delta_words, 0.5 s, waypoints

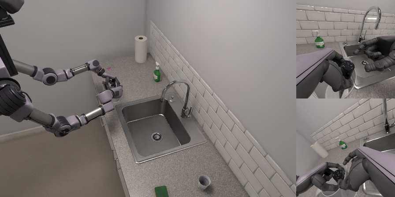R -208 1041 1221, -33 46 82, 95 14 29, 29, tips 15 16 124, 23 77 126, 5 43 75, -11 40 66, -27 37 60. L -225 1091 1263, 22 79 -57, -93 -1 -37, 35, tips 15 -22 124, 23 -70 125, 5 -73 126, -12 -43 56, -28 -40 51. Base. Camera 1221, 2 68 73, 100 -3 0

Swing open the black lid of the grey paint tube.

R close 1t500500500i500500500m500500500r500500500l500500500 L up 1 tipaway 0 open 5t500502500i500498500m500498500r500500500l500501500
